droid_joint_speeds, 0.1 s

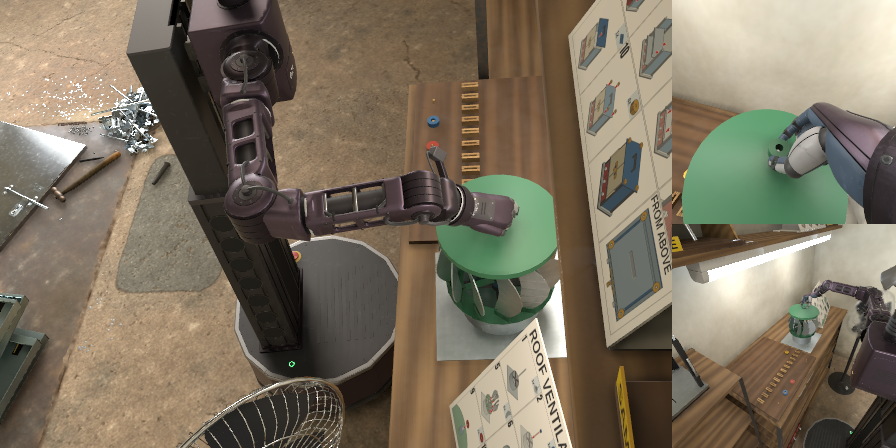R joints 86 90 -81 89 105 -51 20, 480 -443 282, 15 45 -88, 96 -28 2, 12, tips 13 22 104, 13 56 105, 6 38 53, -8 36 47, -18 35 43. Torso joints 757. Base. Camera 379 -1284 1356, -13 62 -77, 98 -2 -18

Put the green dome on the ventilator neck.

[0.00, 0.00, 0.00, 0.01, -0.01, 0.00, 0.01, 1.00, 0.000, 0.000, 0.000, 0.000, 0.000, 0.000, 0.000, 0.000, 0.000, 0.000, 0.000, 0.000, 0.000, 0.000, 0.000, 0.000, 0.000, 0.000, 0.00]
